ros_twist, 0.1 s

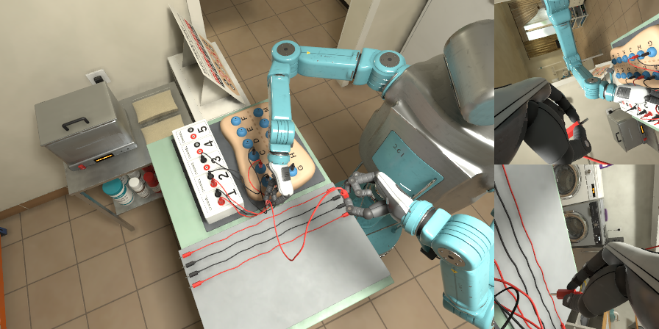R 552 -150 1018, 58 -1 -81, 6 100 3, 0, tips 14 35 124, 18 56 126, 6 44 64. L 482 -1 1291, 67 -56 -49, 64 77 -1, 1, tips 18 -34 106, 19 -56 106, 7 -45 63. Base. Camera 757 87 1896, -22 -39 -89, -83 56 -3

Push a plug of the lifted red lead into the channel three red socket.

right_twist: {linear: {x: 0.075, y: -0.219, z: 0.047}, angular: {x: 0.03, y: -0.02, z: -0.29}}
right_gripper: {position: 0.000}
right_thumb: {thumb_x: 0.000, thumb_y: 0.000, thumb_z: 0.000}
right_index: {index_x: 0.000, index_y: 0.000, index_z: 0.000}
right_middle: {middle_x: 0.000, middle_y: 0.000, middle_z: 0.000}
left_twist: {linear: {x: 0.004, y: -0.042, z: -0.132}, angular: {x: -0.05, y: -0.05, z: -0.30}}
left_gripper: {position: 0.000}
left_thumb: {thumb_x: 0.000, thumb_y: 0.000, thumb_z: 0.000}
left_index: {index_x: 0.000, index_y: 0.000, index_z: 0.000}
left_middle: {middle_x: 0.000, middle_y: 0.000, middle_z: 0.000}
cmd_vel: {linear: {x: 0.000, y: 0.000}, angular: {z: 0.00}}
